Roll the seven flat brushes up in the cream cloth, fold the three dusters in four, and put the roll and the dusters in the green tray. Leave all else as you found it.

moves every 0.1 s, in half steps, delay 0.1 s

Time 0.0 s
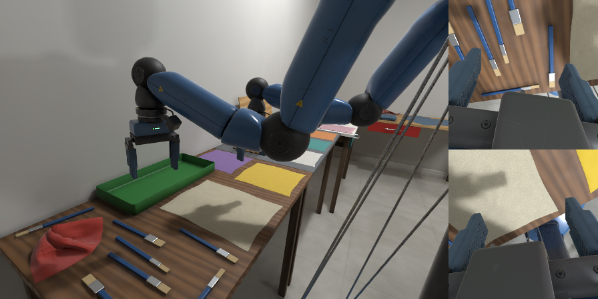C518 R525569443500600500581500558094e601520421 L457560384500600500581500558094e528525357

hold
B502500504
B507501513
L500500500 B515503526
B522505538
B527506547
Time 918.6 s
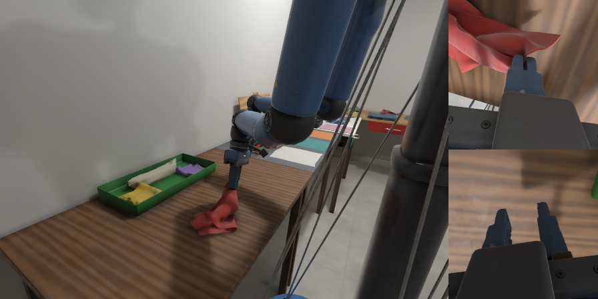C518 R523586491484597479403489523034e587521445 L509593432489598483553520582003e532519365

R500500500
hold
R502500503 L502500503
R503500508 L506502511
R505500516 L512502519
R509500526 L516504525
R512498533 L520506533
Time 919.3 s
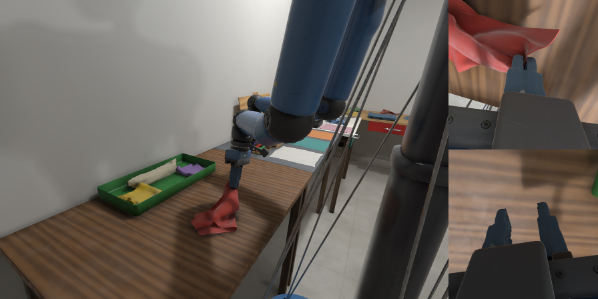C518 R524586494484597479403489523034e586521446 L511594435489598483553520582003e532519369

R512498536 L521506534
R514500539 L518506534
R515500541 L517506530
R514498539 L515506526
R513498538 L515506526502500499500
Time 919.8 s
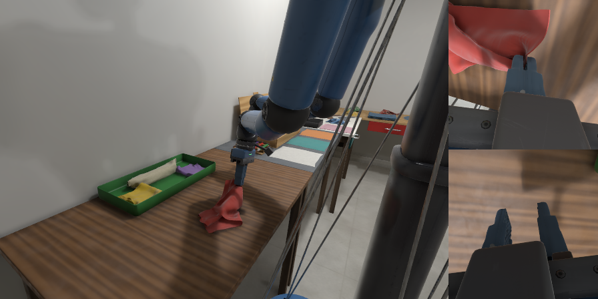C518 R528586504484596479403489523034e584520452 L516595444489598483553521582003e532515378

R512500533 L514506525503500498500
R512500529 L512506523
R507500522 L510506520503500498500
R506498515 L506508515503500498500
L503510508503500498500
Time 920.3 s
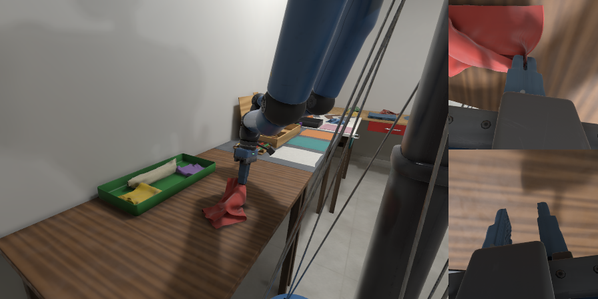C518 R531586512484596479403489523034e582519456 L519597449490598484553518583003e533513383

R501498502 L501512504504500499500
L500516503
L500516503503500498500
L500512503
L501510502502500499500
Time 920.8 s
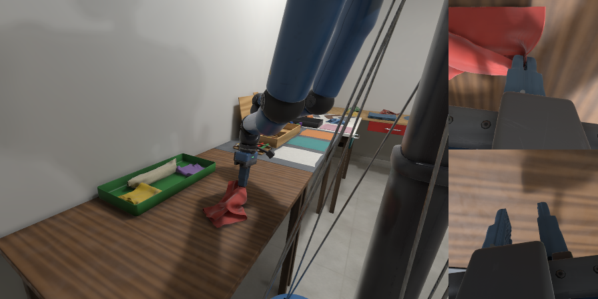C518 R531585513484597479403489523034e582518457 L520601451492599487554515583003e532513385

L501506502
hold
hold
hold
R500500500
hold
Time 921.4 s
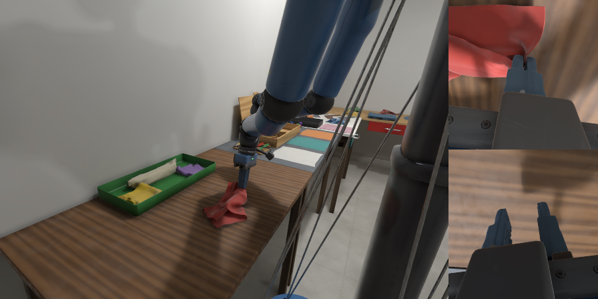C518 R531586513484597479403489523034e582518457 L520603451493599488554514583003e532512386

hold
L500504500
L499508498
L500510500
L500508500500500500507
L500504500
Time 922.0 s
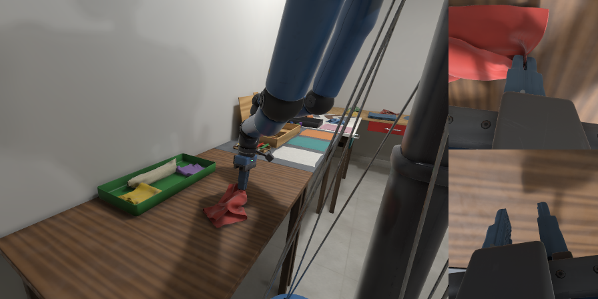C518 R531586513484597479403489523034e582518457 L520604451493599488554514583003e532512387

L500502500
L501500502
hold
hold
hold
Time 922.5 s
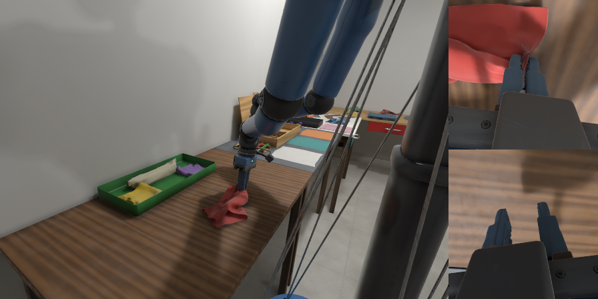C518 R531586513484597479403489523034e582518457 L520605452493599488554514583009e532511387

hold
L502500499500500500508
hold
L501498502500500500507
L502498503
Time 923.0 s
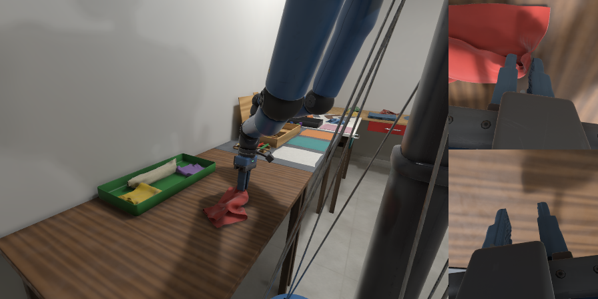C518 R531586513484597479403489523034e582518457 L520605452493599488554514583024e532511387

L502498503
L502492503502504499500
L502484503503508498500
L501474502503510498500
L501466502502512496500
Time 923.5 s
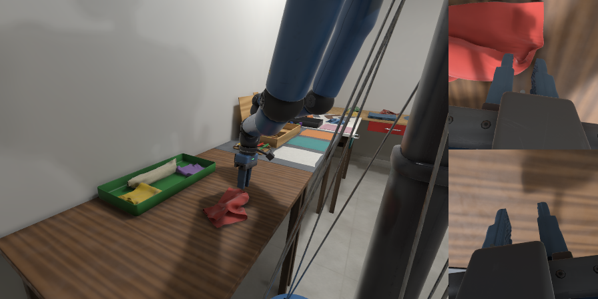C518 R531586513484596479403489523034e582518457 L520602453493599490557512581024e532512386

L501468502504514495500
R499500498501498502500 L501472502504514495500
R499500498503494500500 L499478498502518496500
R499500496503488500500 L495482496503524498500
R496500491503484500500 L491486492503528498500
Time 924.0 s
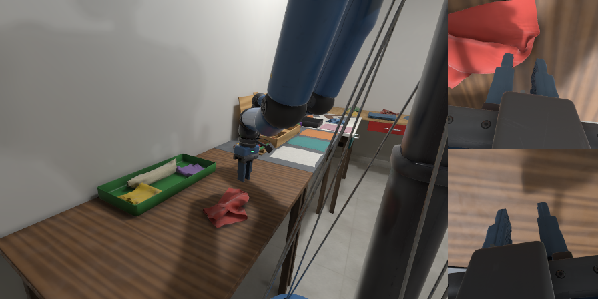C518 R531586512484597480402488518034e582519456 L520594453496600494571507570024e532515379

R495500486504484502500 L489488486500532497503
R494502482504482502500 L486486481500532497500
R493502478504480502500 L483488478503532498504
R490500477506480501500 L481490474503532498500
R489502476506478501500 L481490474502534496500
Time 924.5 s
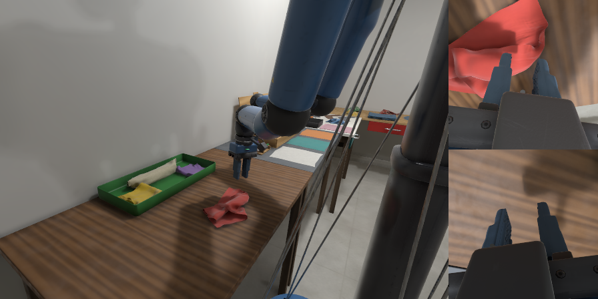C518 R529586508486597481401486502034e583519454 L517591448497600497588504548028e532517373

R488502471504476502500 L479492476502534496500
R487502470504476502500 L479494476503532498500
R487502470504476502500 L479496476503532498500
R487502470504476502500 L482498476500532497503
R486502468506476501500 L483500478502532499500
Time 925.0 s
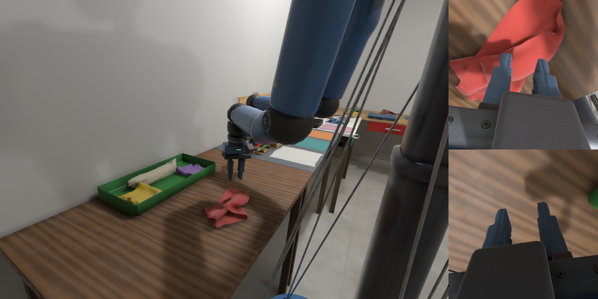C518 R526587499489598483404485477034e584520449 L510589441500600500599500515028e531520364

R487502470506476501500 L482500479503532500500
R487502470504476502500 L481502474503532500500
R487502470504476502500 L480504473503532498500
R488502471504476502500 L479504476503532498500
R490502473504478502500 L478506474503532500500
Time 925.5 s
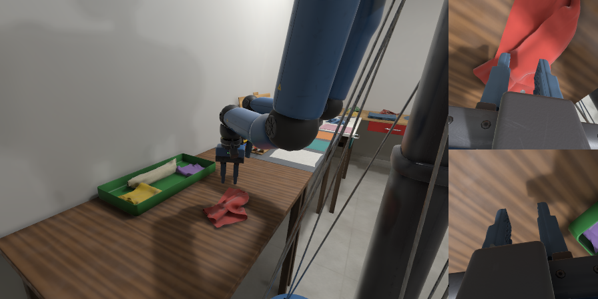C518 R522587492491599485411486457034e585521446 L505590435502600502599499487031e532521359

R490502477504480502500 L479506476503532500500
R492502479504480502500 L482504476503530500503
R492502483504482502500 L484504479503528500500
R494500485504482502500 L488504484503526500500
R496500491503484500500 L492502489502522499500
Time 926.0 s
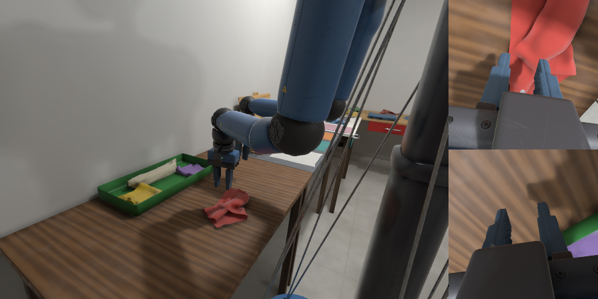C518 R520588486492599488421487440034e586521443 L500591428503600505591500459031e532521354

R498500494503488500500 L494502492502518499500
R499500498501492502500 L495502496502512499500
hold
R500500500 L501498502
hold
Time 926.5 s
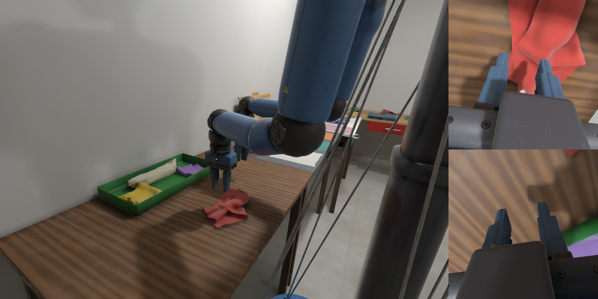C518 R519588485493599489427487433034e586521443 L499592427504600506586499449034e532521353

hold
hold
L502504499500506503500
L503510500498512504497
L506518501497514502500
L507522502497516502500
